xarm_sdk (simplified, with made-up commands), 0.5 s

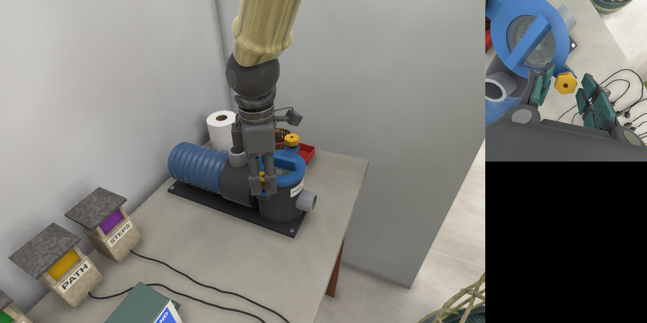R 615 -395 191, 0 0 -100, 28 96 0, 51. Base. Camera 737 41 596, -15 -77 -62, -96 27 -11
arm.set_servo_cartesian([615.4, -395.3, 191.4, -179.9, 0.0, 163.7])
arm.set_gripper_position(388)
base.move(0.0, 0.0, 0.0)

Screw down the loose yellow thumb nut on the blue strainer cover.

arm.set_servo_cartesian([614.6, -394.4, 190.7, -180.4, -0.2, 214.0])
